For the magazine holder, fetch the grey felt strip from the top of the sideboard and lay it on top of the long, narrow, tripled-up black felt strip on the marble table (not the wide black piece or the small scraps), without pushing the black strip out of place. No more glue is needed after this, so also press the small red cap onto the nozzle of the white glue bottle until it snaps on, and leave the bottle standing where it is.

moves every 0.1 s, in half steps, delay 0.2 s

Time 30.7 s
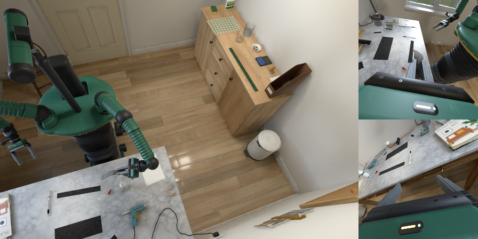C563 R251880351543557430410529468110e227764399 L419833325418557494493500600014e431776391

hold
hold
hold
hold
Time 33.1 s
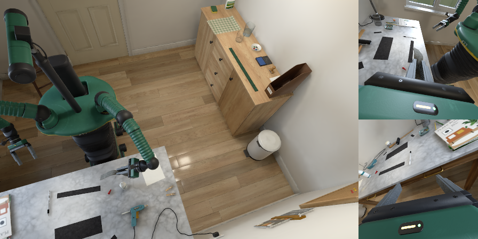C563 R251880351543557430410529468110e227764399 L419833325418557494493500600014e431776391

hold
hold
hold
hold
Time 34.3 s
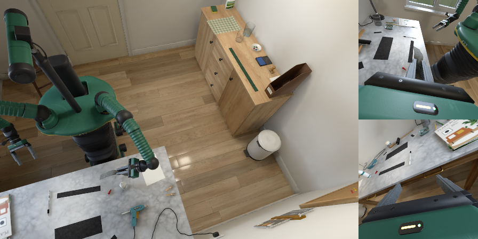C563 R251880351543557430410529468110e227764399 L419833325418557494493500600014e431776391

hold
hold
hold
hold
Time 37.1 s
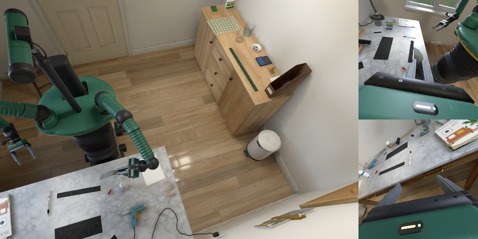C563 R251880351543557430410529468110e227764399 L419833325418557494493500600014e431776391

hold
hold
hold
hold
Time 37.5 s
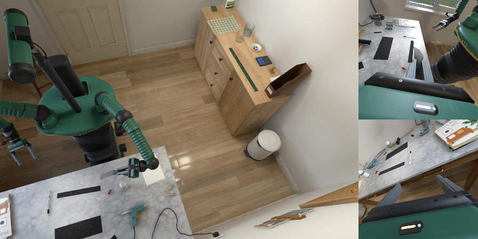C563 R251880351543557430410529468110e227764399 L419833325418557494493500600014e431776391

hold
hold
hold
hold
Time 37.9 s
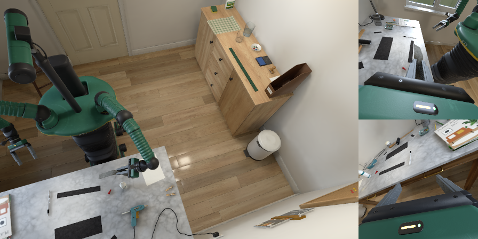C563 R251880351543557430410529468110e227764399 L419833325418557494493500600014e431776391

hold
hold
hold
hold
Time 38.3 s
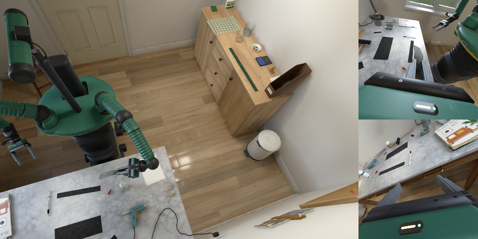C563 R251880351543557430410529468110e227764399 L419833325418557494493500600014e431776391

hold
hold
hold
hold
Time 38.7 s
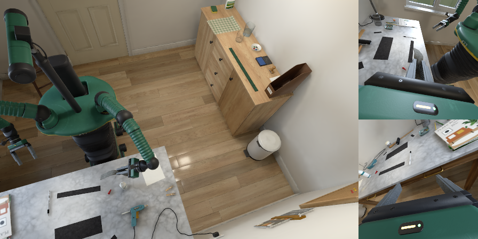C563 R251880351543557430410529468110e227764399 L419833325418557494493500600014e431776391

hold
hold
hold
hold
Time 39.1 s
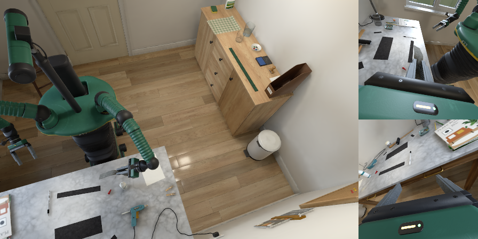C563 R251880351543557430410529468110e227764399 L419833325418557494493500600014e431776391

hold
hold
hold
hold
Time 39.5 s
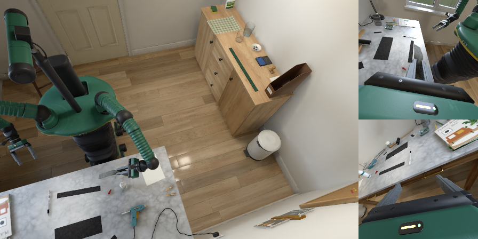C563 R251880351543557430410529468110e227764399 L419833325418557494493500600014e431776391

hold
hold
hold
hold
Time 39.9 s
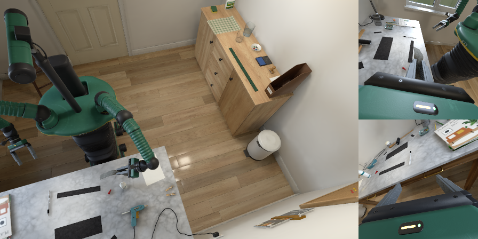C563 R251880351543557430410529468110e227764399 L419833325418557494493500600014e431776391

hold
hold
hold
hold
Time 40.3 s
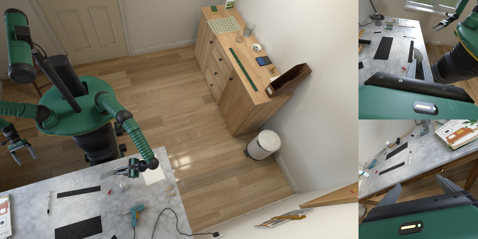C563 R251880351543557430410529468110e227764399 L419833325418557494493500600014e431776391

hold
hold
hold
hold
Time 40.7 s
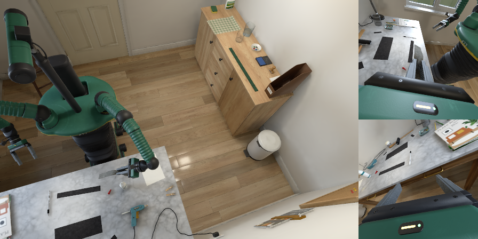C563 R251880351543557430410529468110e227764399 L419833325418557494493500600014e431776391

hold
L493498501
L483498497500498500500
L468496492500496500500
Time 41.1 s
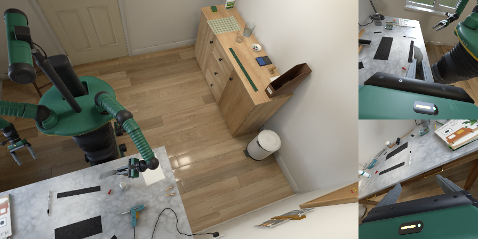C563 R251880351543557430410529468110e227764399 L419833325418557494493500600014e431775391

L456496489500494497500
L441496484500492497500
L430496481500492497500
L423498479500492497500
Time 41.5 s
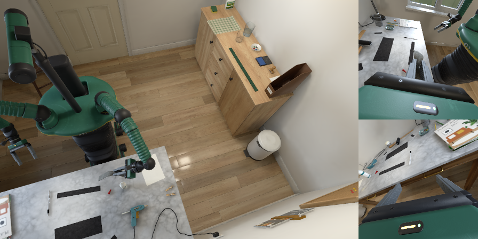C563 R251880351543557430410528468110e227764399 L411833322419558492489500599014e427769392

L421498478500490497500
L420498476500490497500
L421498478500490497500
L426502479500492497500
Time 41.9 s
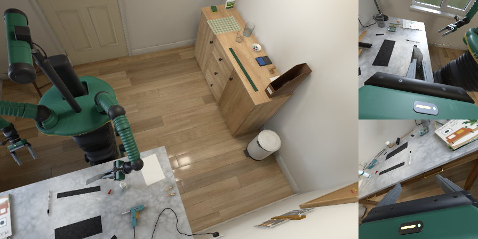C563 R251880351543557430410529468110e227764399 L395833317421559486483500599014e419761393

L430506481500492497500
L440518483500492497500
L452528487
L466544491499496499500
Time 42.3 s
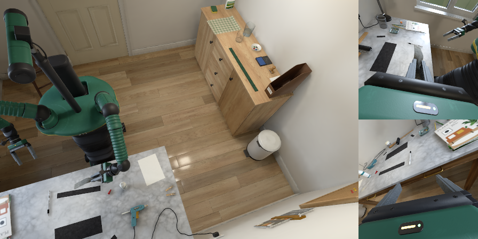C563 R251880351543557430410529468110e227764399 L378835313423561482477500597014e413757392

L475556494
L483562497
L487564498
L487566498
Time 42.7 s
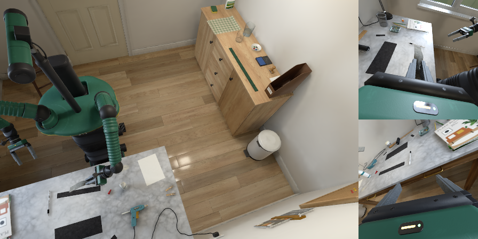C563 R251880351543557430410529468110e227764399 L371845310424562480475500597014e412761388

L486566500
L484566498
L484562498
L483558497
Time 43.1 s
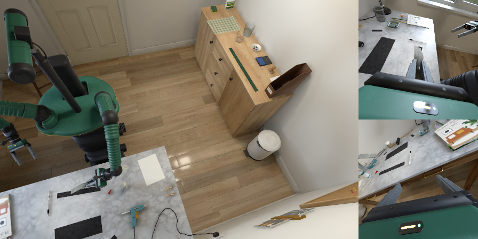C563 R251880351543557430410529468110e227764399 L368860310424562480475500597014e414770383

L479554498
L473548498
L469540496
L465534498500500503500
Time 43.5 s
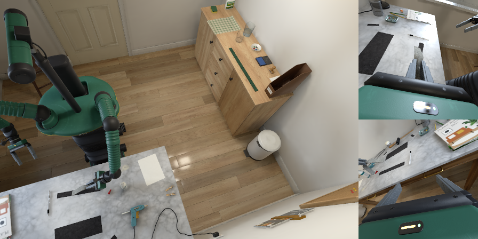C563 R251880351543557430410529468110e227764399 L363873309424562480475500597014e413778378

L460530499498500507500
L459528497495498510500
L458524496495498513500
L455522496497500517500
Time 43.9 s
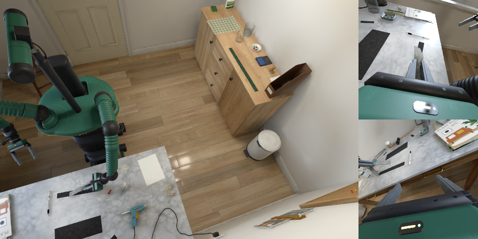C563 R251880351543557430410529468110e227764399 L355881308422559480475500597014e413785375

L455522496494500520500
L459524497494498520500
L463524499495498518500
L469520499495500515500
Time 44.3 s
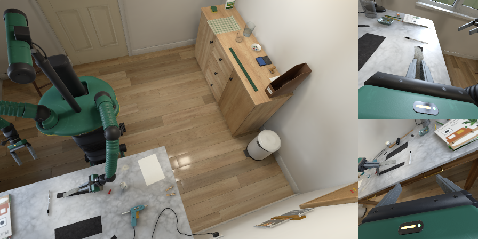C563 R251880351543557430410529468110e227764399 L345887306415548478475500597014e414797372

L476518501497500511500
L484512501497500508500
L490508501
hold
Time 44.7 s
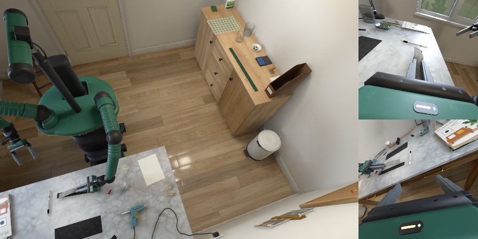C563 R251880351543557430410529468110e227764399 L339892306411539477475499597014e414807371

hold
hold
L500500503
L499504501
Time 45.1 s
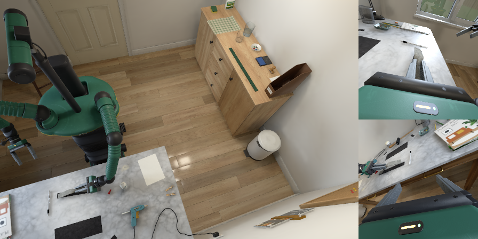C563 R251880351543557430410529468110e227764399 L338893306410538477475500597014e414808371

L496512501500498497500
L493518501502498493500
L493522501502500490500
L496524501503500489500
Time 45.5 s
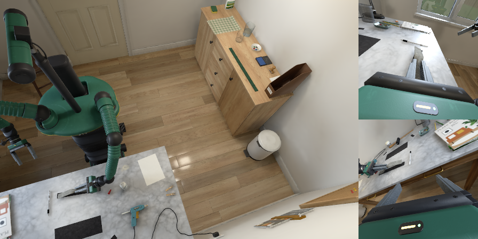C563 R251880351543557430410529468110e227764399 L337896306411540476474500597014e412809371

L496518501502500490500
L499510501502500493540
L501504501502500496540
L501500501500500497540
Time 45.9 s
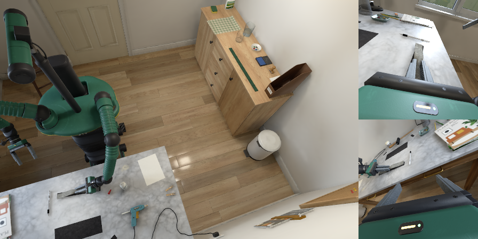C563 R251880351543557430410529468110e227764399 L336900305414546477474500597014e410809370

L501496501499500499528
hold
hold
hold
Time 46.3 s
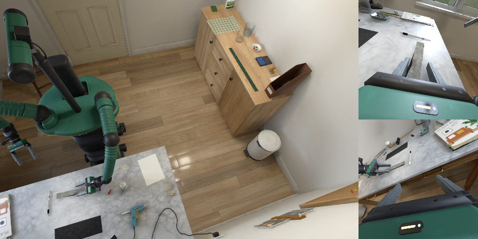C563 R251880351543557430410529468110e227764399 L336900305415547477474500597056e409808370

hold
L500486503
L503472503500498500500
L516454502500494500500
L532438502501486499480
L555430500503476500500
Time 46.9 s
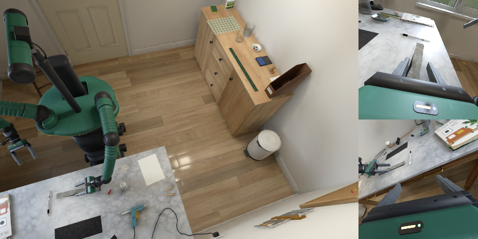C563 R251880351543557430410529468110e227764399 L336897305415547476473500596056e411803370

L576434499503468497500
L593450497503456497500e569440556
L600468499504448496500e582466566
L592484498504450496500e586498568
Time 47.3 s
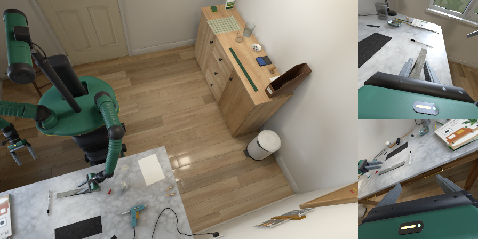C563 R251880351543557430410529468110e227764399 L349884305422549460454500589036e424789380

L576494502503458497500e568510557
L566500503504462499500e525486529
L574504502506458497500e479450501
L593506500504450496500
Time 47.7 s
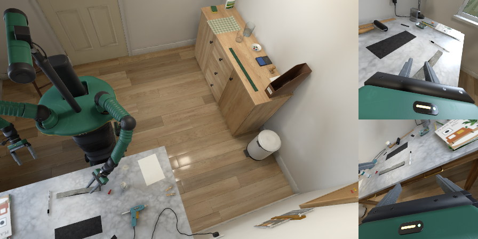C563 R251880351543557430410528468110e227764399 L368881305441552438427498568036e437787391

L600514499503450494500
L591524500503458494500
L569528501502470496500
L545522501500482497500
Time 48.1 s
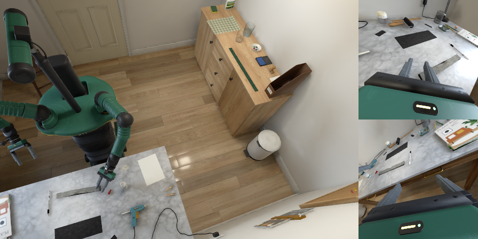C563 R251881351543557430410529468110e227764399 L386884305466556425409499540036e430778389

L525514501
L510504502500496500500
hold
hold
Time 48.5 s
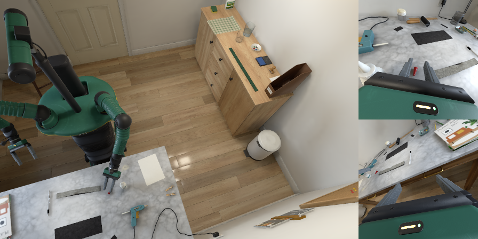C563 R251880351543557430410529468110e227764399 L394889305475557422405500530036e430780387

hold
hold
L500504500
L499514499
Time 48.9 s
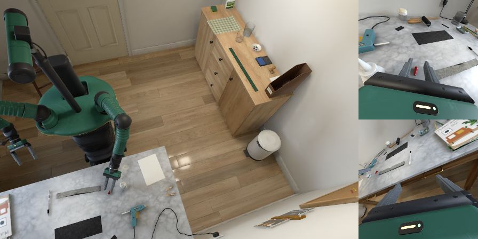C563 R251880351543557430410529468110e227764399 L394889305476557422404500529036e429779387

L497528497500502500500
L499538496
L499540496500502500500
L499538499
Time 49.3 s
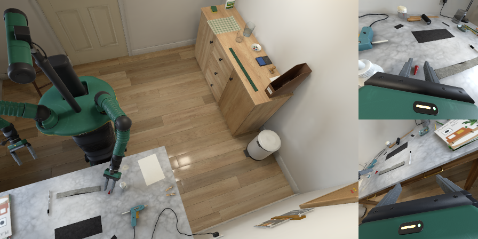C563 R251880351543557430410529468110e227764399 L394895303475557422405500530036e430785385

L499530501e504534493
L501522501
L501512501
L501506501
